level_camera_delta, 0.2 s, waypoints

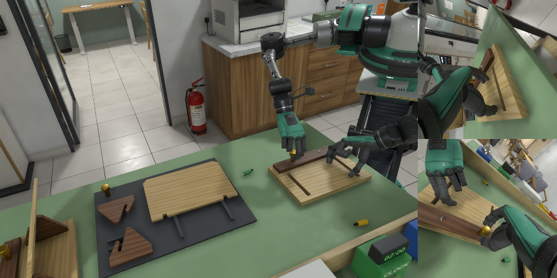R 237 590 779, -1 100 0, 22 0 -97, 29, tips 15 25 124, 24 69 125, 7 70 126, -10 40 65, -21 39 58. L 384 630 736, -52 81 -27, 53 6 -85, 68, tips 13 -7 124, 22 -90 125, 7 -89 125, -10 -40 65, -21 -39 59. Base. Camera 665, -4 55 83, 100 8 0

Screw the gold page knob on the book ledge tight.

R499501499500453499501t500500500i500500500m500500500r500500501l500500501 L501507499499500498501t502501500i502502501m500500500r500500500l500500500 B500500500
